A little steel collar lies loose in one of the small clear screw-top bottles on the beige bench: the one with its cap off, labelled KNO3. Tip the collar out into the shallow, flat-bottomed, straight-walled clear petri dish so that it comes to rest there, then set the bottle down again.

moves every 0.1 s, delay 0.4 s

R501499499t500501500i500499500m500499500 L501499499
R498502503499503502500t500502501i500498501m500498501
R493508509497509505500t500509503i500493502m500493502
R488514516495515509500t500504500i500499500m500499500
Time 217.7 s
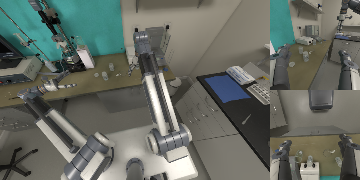C556 R508622373500600501402500481126t500425646i512574647m488574647e513571351 L384625361579507561561504421126t500575645i512426647m488426647e357619310

R483518522493520512500t500510503i500493502m500493502
R482520525493523513500t500499498i500500499m500500499
R481521526492524514500t500500498i500498499m500498499
R481521525492524514500
R481521525493524514500t500502499i500497499m500497499
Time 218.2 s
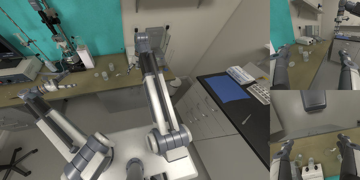C556 R505625377493600497400493493121t500431647i512569648m488569648e514574356 L384625361579507561561504421126t500575645i512426647m488426647e357619310

R481520524493524514500t500504499i500497499m500497499
R481520524493524514500t500504500i500496500m500496500
R481519524493523514500t500503500i500496500m500496500
R481519523492523514500t500503500i500495500m500495500
R480519524492524514500t500508500
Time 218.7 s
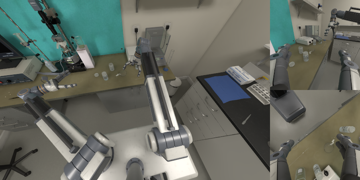C556 R493637391466594492412471538117t500433646i512566647m488566647e518586372 L384625361579507561561504421126t500575645i512426647m488426647e357619310

R480519524493524514500t500503500i500495500m500495500
R480518523493524514500t500507500i500496500m500496500
R480517522493524514500t500501500i500495500m500495500
R479517522493524514500t500508500i500495500m500495500
R478517523493524514500t500501500i500495500m500495500
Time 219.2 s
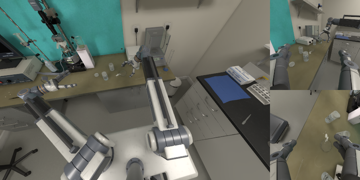C556 R481649407439579501451461578101t500441645i512559647m488559647e521601380 L384625361579507561561504421126t500575645i512426647m488426647e357619310

R478517523493524514500t500502500i500495500m500495500
R478516522493524513500t500501500i500496500m500496500
R477516522492524513500t500502500
R476515522492524514500t500503500
R475515522493524514500t500505500i500495500m500495500
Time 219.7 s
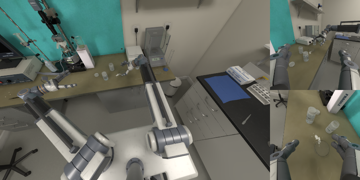C556 R469659421425562522501467594089t500447646i512552647m488552647e519618382 L384625361579507561561504421126t500575645i512426647m488426647e357619310

R475515522493524513500t500510500i500491500m500491500
R477512520494521512500t500501500i500498500m500498500
R481509516495517510500t500498500i500503500m500503500
R488505509497512506500
R495501503
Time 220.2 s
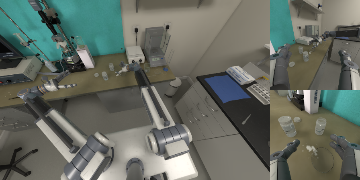C556 R457667434426548548548487587080t500450646i512547647m488547647e509633380 L384625361579507561561504421126t500575645i512426647m488426647e357619310

hold
hold
R500498499
hold
R500497499
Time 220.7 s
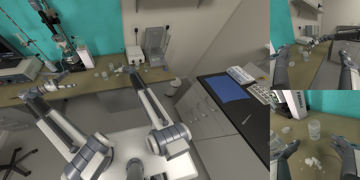C556 R450671441433543561567500574081t500450646i512548647m488548647e498640380 L384625361579507561561504421126t500575645i512426647m488426647e357619310

hold
hold
R501498499
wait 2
R493502506500500501500t500503500i500499500m500499500
R485507512t500507500i500496500m500496500
R481510517t500505500i500495500m500495500
R481510518i500495500m500495500
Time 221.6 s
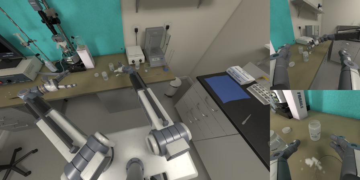C556 R450671441433543561567500574081t500450646i512548647m488548647e498640380 L384625361579507561561504421126t500575645i512426647m488426647e357619310

R482509516t500501500i500495500m500495500
R484508513t500501500i500495500m500495500
R488506510t500504500i500495500m500495500
R492505507t500504500i500495500m500495500
R494503505t500505500i500495500m500495500
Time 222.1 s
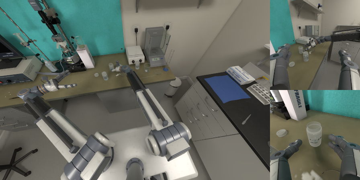C556 R441676448433542560567500574071t500455646i512544647m488544647e492644387 L384625361579507561561504421126t500575645i512426647m488426647e357619310

R496501503t500505500i500495500m500495500
R497500502t500505500i500495500m500495500
Rt500508500i500495500m500495500
R499499500t500505500i500495500m500495500
R500499500t500505500i500495500m500495500
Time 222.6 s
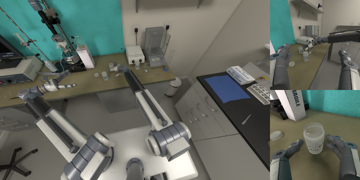C556 R436679453433542560567500574060t500460646i512537647m488537647e486647393 L384625361579507561561504421126t500575645i512426647m488426647e357619310

R500499500t500502500i500499500m500499500
Rt500505499i500497499m500497499
Rt500509498i500494499m500494499
Rt500512497i500492498m500492498
Rm500492498
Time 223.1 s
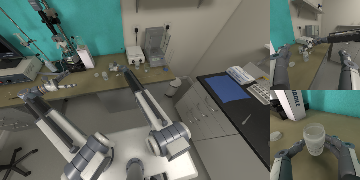C556 R435680454433542560567500574047t500467646i512531647m488531647e485648394 L384625361579507561561504421126t500575645i512426647m488426647e357619310

Rt500511497i500491498m500490498
hold
R502499499
Rt500511498
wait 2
R502488499497501502500
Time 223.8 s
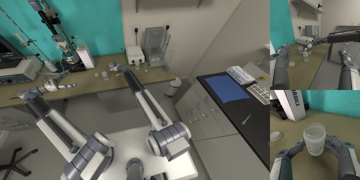C556 R435680454433542560567500574043t500470645i512530646m488530646e484648394 L384625361579507561561504421126t500575645i512426647m488426647e357619310

R503478498493503505500
R506478494487505509500 L501498499
R510485490482507513500
R513489487480508515500
R514492484479508515500
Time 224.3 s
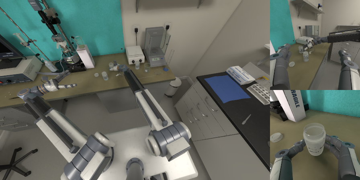C556 R435677454432543560568504574043t500469645i512530646m488530646e485647394 L384625361579507561561503421126t500575645i512426647m488426647e357619310

R514494481478508515500
R514496480478509515500
R515497479478509514500
R515499478478509514500
R515500477478509514500
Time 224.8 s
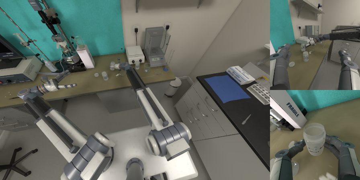C556 R441671448429545554570544556043t500469645i512530646m488530646e491639391 L384625361579507561561504421126t500575645i512426647m488426647e357619310

R514502478479508513500
R512503482481507512500
R509503486484506510500
R506501492491503506500
R502499497497501502500
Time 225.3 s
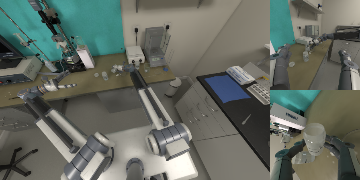C556 R448671436425546548560578519043t500469645i512530646m488530646e499638383 L384625361579507561561504421126t500575645i512426647m488426647e357619310

R501499499
hold
R501499499499500500500
R503501496494502503500
R506504492488505507500
